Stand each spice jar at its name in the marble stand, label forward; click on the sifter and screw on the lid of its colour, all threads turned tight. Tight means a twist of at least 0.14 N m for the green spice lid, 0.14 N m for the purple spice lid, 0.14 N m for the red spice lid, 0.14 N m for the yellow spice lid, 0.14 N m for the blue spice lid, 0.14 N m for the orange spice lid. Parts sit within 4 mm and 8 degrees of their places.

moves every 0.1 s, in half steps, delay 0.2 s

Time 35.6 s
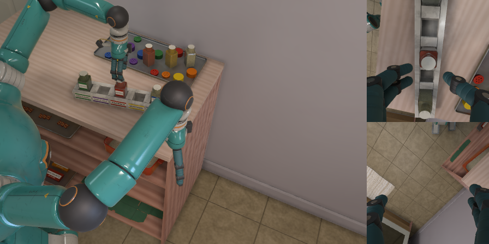C549 R508701388500600500467500595126t500425646i512574647m488574647e466667331 L460730502500600500518500598048t500533645i512468647m488468646e393679535

B552475479
B553474478
B551475479
B545478481
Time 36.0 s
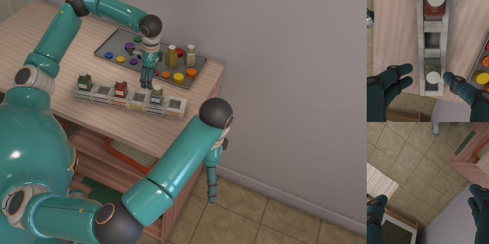C549 R531702376500600500473500596126t500425646i512574647m488574647e482667323 L490731493500600500523500597048t500533645i512468647m488468646e421679531

L497498500 B537482485
B526488489
B513494494
hold
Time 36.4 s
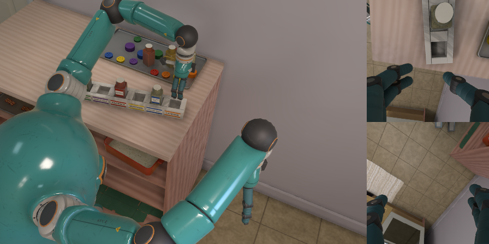C549 R551702364499600500479499598126t500425646i512574647m488574647e500667313 L516731484499600500529500596048t500533645i512468647m488468646e451679524

hold
hold
hold
hold
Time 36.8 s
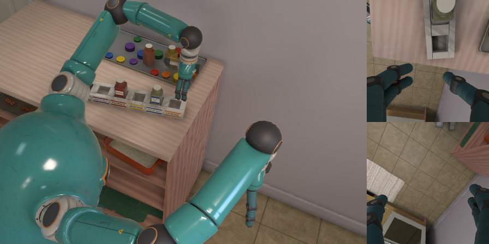C549 R552702363500600500479500598126t500425646i512574647m488574647e503667312 L518730483500600500529500596048t500533645i512468647m488468646e456679523

hold
hold
L495502523500504500500t500504500i500496500m500496500
L492504553500510500500
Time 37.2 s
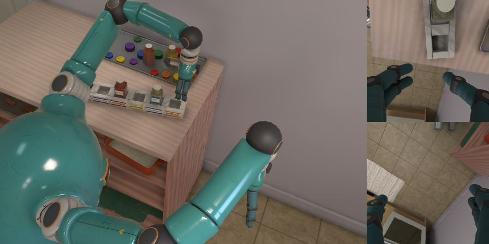C549 R552702363500600500479500598126t500425646i512574647m488574647e503667312 L518730483500600500529500596048t500533645i512468647m488468646e456679523

L488504584500516500500i500497500
L481506608500522500500
L479508622500524500500
L479508628501524499500
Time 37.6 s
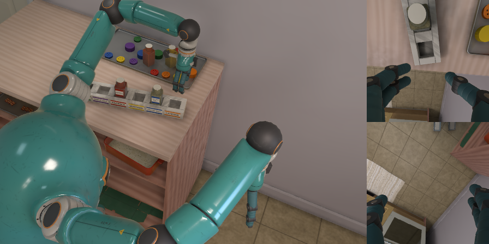C549 R552702363500600500479500598126t500425646i512574647m488574647e503667312 L516731496500600500538500592055t500536645i512465647m488465646e451682527

L479506625501526499500
L479506625501526501500e464512513
L481508627501526501500
L481508627501526499500
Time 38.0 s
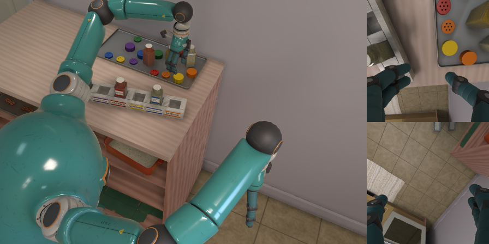C549 R552702363500600500479500598126t500425646i512574647m488574647e503667312 L511733524500600500555500584055t500537645i512465647m488464646e439688533

L480508621501524499500
L481506611503524500500
L486504585503518500500
L492504555503512500500
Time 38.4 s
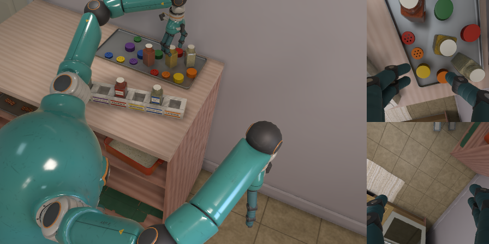C549 R552702363500600500479500598126t500425646i512574647m488574647e503667312 L506734551500600499569501572055t500537645i512465647m488464646e435691535

L497502527
hold
hold
hold
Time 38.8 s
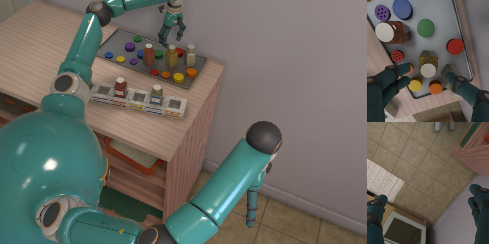C549 R552702363500600500479500598126t500425646i512574647m488574647e503667312 L504735562499600500574500567055t500537645i512465647m488464646e436692535

hold
hold
L500500500
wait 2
L501516499499504499500
L503536497497506500500
L501552499499504501500
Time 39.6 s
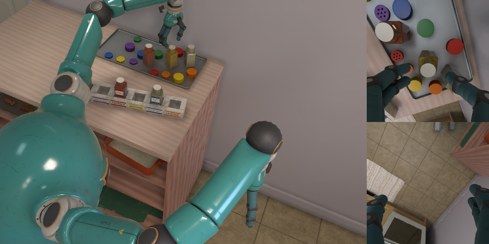C549 R552702363500600500479500598126t500425646i512574647m488574647e503667312 L504735562500600500574500567055t500537645i512465647m488464646e436692535

L503558500500502500500
L500550500
L500536500
L500518500
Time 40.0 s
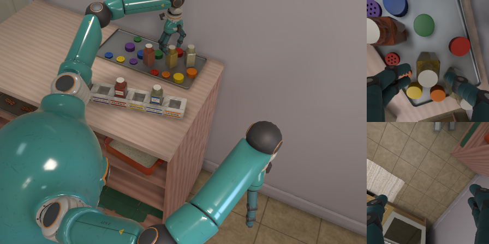C549 R552702363500600500479500598126t500425646i512574647m488574647e503667312 L505745562499600499577501564055t500537645i512465647m488464646e435694536

L500506500
L500500500
hold
hold
